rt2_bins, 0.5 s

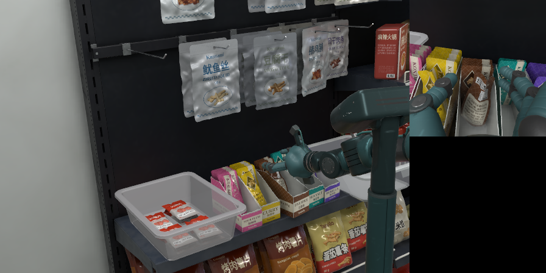R 428 442 1242, 63 74 -24, 78 -62 13, 64, tips 0 -41 145, 35 103 129, 12 41 147, -12 41 147, -35 103 129. Camera -968 250 1785, 91 27 -31, 26 -96 -7

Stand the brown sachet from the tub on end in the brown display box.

0 122 120 136 124 136 128 115 128 128 128 128 128 128 128 128 128 128 128 128 128 128 128
